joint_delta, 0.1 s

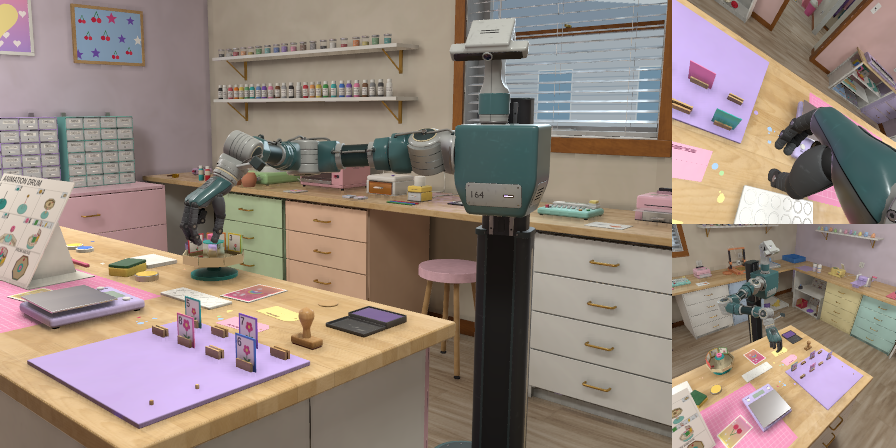R joints 60 82 -53 93 64 -67 38, 542 -508 174, 2 -1 -100, 90 -44 2, 25, tips 15 27 125, 23 67 125, 6 67 126, -10 40 66, -22 39 60. Torso joints 629. Base. Camera 1744 473 459, -87 -47 -16, -48 88 0

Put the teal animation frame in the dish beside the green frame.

R549382494396480490413501t500499500i500500500m500500500r500501500l500500500 T502 B500500500
